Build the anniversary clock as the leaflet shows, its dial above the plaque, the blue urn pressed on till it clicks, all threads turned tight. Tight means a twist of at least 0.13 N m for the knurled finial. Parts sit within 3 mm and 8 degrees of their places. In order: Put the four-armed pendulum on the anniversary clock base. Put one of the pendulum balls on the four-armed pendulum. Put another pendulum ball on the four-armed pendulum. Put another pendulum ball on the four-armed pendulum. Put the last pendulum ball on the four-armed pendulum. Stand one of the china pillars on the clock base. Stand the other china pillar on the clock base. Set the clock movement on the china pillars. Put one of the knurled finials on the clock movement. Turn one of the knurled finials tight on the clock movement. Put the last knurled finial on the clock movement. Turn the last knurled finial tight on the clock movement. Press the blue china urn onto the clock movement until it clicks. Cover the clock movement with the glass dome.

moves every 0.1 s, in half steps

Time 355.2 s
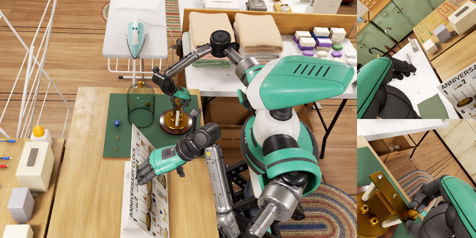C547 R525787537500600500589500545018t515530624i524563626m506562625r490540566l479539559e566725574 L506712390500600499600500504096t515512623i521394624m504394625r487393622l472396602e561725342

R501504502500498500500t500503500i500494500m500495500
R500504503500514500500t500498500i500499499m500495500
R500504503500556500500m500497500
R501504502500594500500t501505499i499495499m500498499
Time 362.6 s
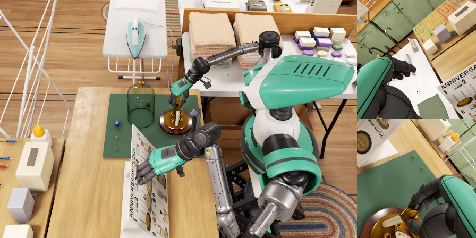C547 R524788538501600500409501459013t513532624i524562625m505558624r490541557l479541552e623726580 L506712390500600499600500504096t515512623i521394624m504394625r487393622l472396602e561725342

R505500497500536503500t500501500i500499500m500499500r501500500l500499501
Rt500499500i500501500m500501500
Rt500499500i500502500m500502500r500499500
Rt501498500i500502500m500502500
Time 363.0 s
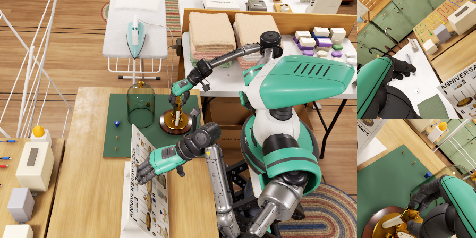C547 R524788537500600499403500474016t512530624i524563626m505560625r491541557l478540552e624726580 L506712390500600499600500504096t515512623i521394624m504394625r487393622l472396602e561725342

Rt501497500i500503500m500503500
Rt501495500i500504500m500507500r500499502l501500502
Rt501497500m501507500r499501505l500500502
Rt501498500m501505500r500500506l501499505
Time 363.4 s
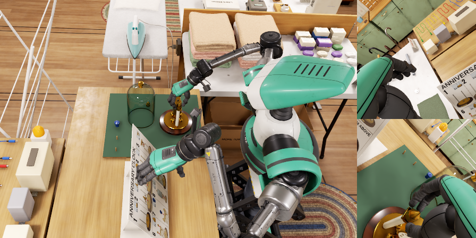C547 R525788537500600499404500474026t513526624i524567626m506567625r490540559l479540554e624726580 L506712390500600499600500504096t515512623i521394624m504394625r487393622l472396602e561725342

Rm501501500r500500504l500499504
Rt501500500r500500502l500499504
Rr500500502l500500502
hold
Rr500500502l501500501
Rr500500502
